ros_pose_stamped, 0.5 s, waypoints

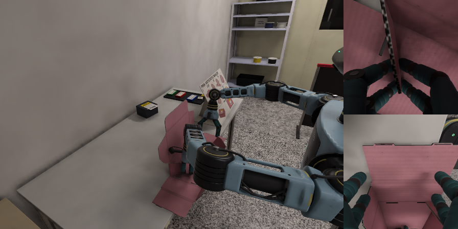R 567 -213 868, -3 34 -94, -100 -9 0, 94, tips 19 -55 131, 19 55 132, -19 55 131, -19 -55 131. L 537 96 840, 11 6 -99, 47 -88 0, 0, tips 19 2 128, 19 -10 128, -19 -6 130, -19 4 130. Base. Camera 201 662 1501, 51 -72 -48, -83 -56 -5
right_pose: {position: {x: 0.5669, y: -0.2130, z: 0.8680}, orientation: {x: -0.727, y: 0.665, z: 0.128, w: 0.114}}
right_gripper: {position: 0.0941}
right_thumb: {thumb_x: 0.0188, thumb_y: -0.0553, thumb_z: 0.1311}
right_index: {index_x: 0.0186, index_y: 0.0550, index_z: 0.1315}
right_middle: {middle_x: -0.0186, middle_y: 0.0547, middle_z: 0.1313}
right_ring: {ring_x: -0.0186, ring_y: -0.0551, ring_z: 0.1312}
left_pose: {position: {x: 0.5369, y: 0.0956, z: 0.8396}, orientation: {x: -0.969, y: -0.241, z: -0.061, w: 0.014}}
left_gripper: {position: 0.0000}
left_thumb: {thumb_x: 0.0187, thumb_y: 0.0025, thumb_z: 0.1280}
left_index: {index_x: 0.0186, index_y: -0.0103, index_z: 0.1285}
left_middle: {middle_x: -0.0186, middle_y: -0.0060, middle_z: 0.1302}
left_ring: {ring_x: -0.0186, ring_y: 0.0035, ring_z: 0.1301}
base: {forward: 0.0000, left: 0.0000, turn_left: 0.000}

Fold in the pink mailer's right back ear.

right_pose: {position: {x: 0.5580, y: -0.1785, z: 0.8585}, orientation: {x: -0.727, y: 0.665, z: 0.126, w: 0.118}}
right_gripper: {position: 0.0943}
right_thumb: {thumb_x: 0.0188, thumb_y: -0.0547, thumb_z: 0.1311}
right_index: {index_x: 0.0186, index_y: 0.0552, index_z: 0.1315}
right_middle: {middle_x: -0.0186, middle_y: 0.0547, middle_z: 0.1314}
right_ring: {ring_x: -0.0186, ring_y: -0.0545, ring_z: 0.1312}
left_pose: {position: {x: 0.5388, y: 0.0959, z: 0.8249}, orientation: {x: -0.968, y: -0.243, z: -0.064, w: 0.014}}
left_thumb: {thumb_x: 0.0185, thumb_y: -0.0123, thumb_z: 0.1194}
left_index: {index_x: 0.0186, index_y: 0.0146, index_z: 0.1142}
left_middle: {middle_x: -0.0186, middle_y: 0.0247, middle_z: 0.1100}
left_ring: {ring_x: -0.0186, ring_y: -0.0257, ring_z: 0.1093}
base: {forward: 0.0002, left: -0.0001, turn_left: -0.001}
